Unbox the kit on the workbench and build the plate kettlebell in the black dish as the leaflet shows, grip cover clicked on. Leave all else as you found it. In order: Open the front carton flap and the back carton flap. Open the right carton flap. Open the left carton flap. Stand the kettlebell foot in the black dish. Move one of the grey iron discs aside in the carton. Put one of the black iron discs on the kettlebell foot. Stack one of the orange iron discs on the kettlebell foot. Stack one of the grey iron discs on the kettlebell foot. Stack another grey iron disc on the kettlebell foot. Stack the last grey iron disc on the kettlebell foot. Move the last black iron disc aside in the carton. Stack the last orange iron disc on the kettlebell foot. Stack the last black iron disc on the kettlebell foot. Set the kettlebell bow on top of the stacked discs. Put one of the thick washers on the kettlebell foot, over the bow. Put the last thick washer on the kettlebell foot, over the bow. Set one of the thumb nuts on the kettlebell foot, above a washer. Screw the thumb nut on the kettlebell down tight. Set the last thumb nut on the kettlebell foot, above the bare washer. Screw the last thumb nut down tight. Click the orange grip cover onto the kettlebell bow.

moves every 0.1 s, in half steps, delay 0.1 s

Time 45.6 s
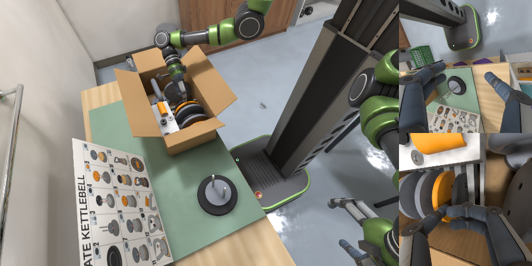C557 R473662408514594469463534586003t500462645i512483618m488482617e540590430 L577628268497590543506543410070t500544645i512457647m488457647e608591338

R502554500
R502550500
R504538500m500502505
Rm500505509
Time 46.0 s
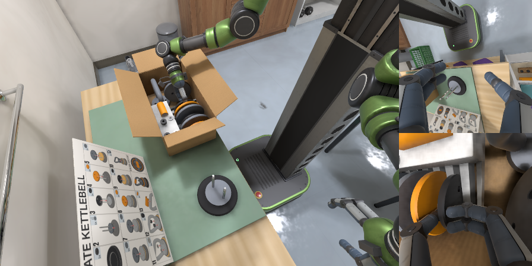C557 R473671409514594469463534586004t500460645i512482617m488481614e536589430 L578628268497590543506543410070t500544645i512457647m488457647e608591339

Rm500504508
hold
Rm500499498
Ri500499501m500497495
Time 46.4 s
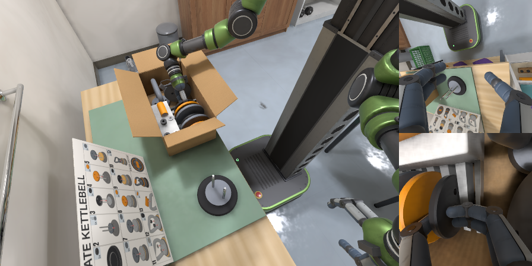C557 R473674408514594469463534586006t500461645i512483617m488486623e535589430 L577628268497590543506543410070t500544645i512457647m488457647e608591338

Rt500520500m500497495
Rt500521500i500498501m500498497
Rm500498497
Ri500495499m500495494
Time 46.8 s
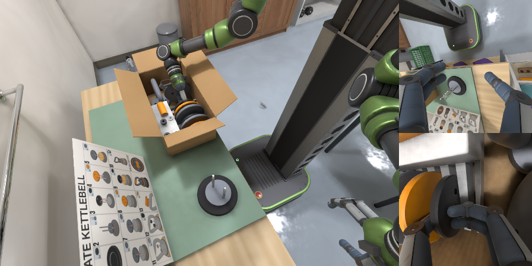C557 R473673408514594469463534586003t500465647i512484619m488485620e535589430 L578628268497590543506543410070t500544645i512457647m488457647e608591339

Ri500493497m500492490
Ri500491495m500490487
Ri500489493m500489486
hold
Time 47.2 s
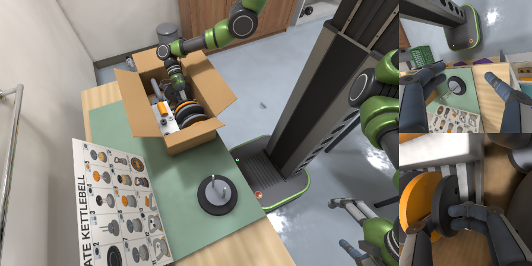C557 R473673408514594469463534586002t500464648i512484619m488484617e535589430 L578628268497590543506543410070t500544645i512457647m488457647e608591338

hold
Ri500498497m500500505
Ri500498496m500500507
Ri500497494
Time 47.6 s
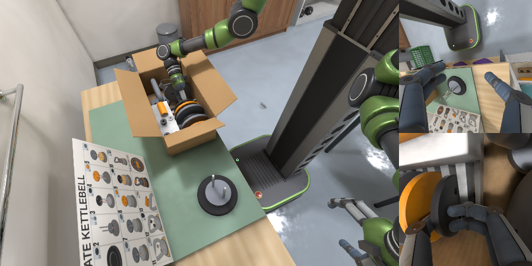C557 R473673409514594469463534586002t500464648i512484619m488483615e535589430 L578628268497590543506543410070t500544645i512457647m488457647e608591338

Ri500495493
Ri500493491m500497504
Rt500514498i500491492m500495502
Rt500524497i500490493m500493500
Ri500489494m500492497
Ri500489495m500491494
